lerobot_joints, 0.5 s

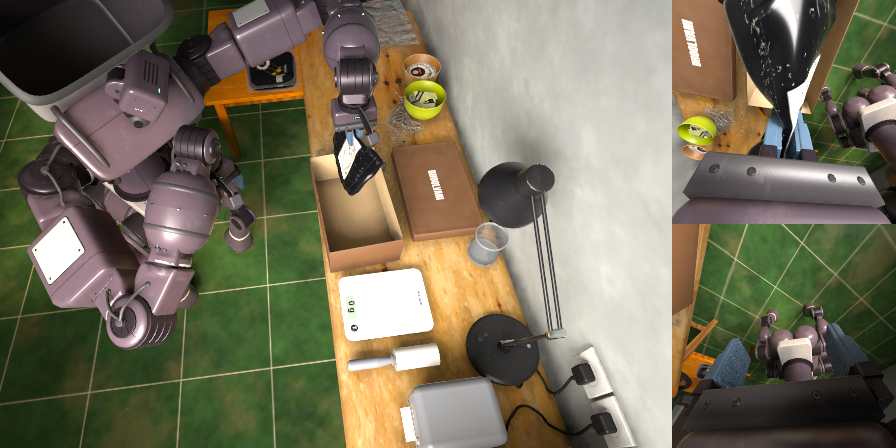R joints 124 43 -47 130 -79 115 -65, 537 -10 257, 0 0 -100, 0 -100 0, 94. L joints -33 126 98 106 106 -97 9, 691 291 292, 0 -1 -100, -67 -75 0, 9. Torso joints 19. Camera 1105 -272 1047, -34 39 -86, 79 61 -3
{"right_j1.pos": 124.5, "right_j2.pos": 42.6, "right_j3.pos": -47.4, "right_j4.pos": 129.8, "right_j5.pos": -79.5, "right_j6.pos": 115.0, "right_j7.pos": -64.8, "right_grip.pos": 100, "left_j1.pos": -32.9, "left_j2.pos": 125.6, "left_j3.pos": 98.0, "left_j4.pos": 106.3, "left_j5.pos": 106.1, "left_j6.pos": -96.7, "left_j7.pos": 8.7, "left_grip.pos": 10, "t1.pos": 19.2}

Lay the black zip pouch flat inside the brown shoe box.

{"right_j1.pos": 123.6, "right_j2.pos": 42.7, "right_j3.pos": -47.7, "right_j4.pos": 129.7, "right_j5.pos": -80.0, "right_j6.pos": 114.6, "right_j7.pos": -65.4, "right_grip.pos": 100, "left_j1.pos": -34.9, "left_j2.pos": 134.4, "left_j3.pos": 99.6, "left_j4.pos": 100.7, "left_j5.pos": 104.7, "left_j6.pos": -96.2, "left_j7.pos": 12.4, "left_grip.pos": 5, "t1.pos": 22.2}
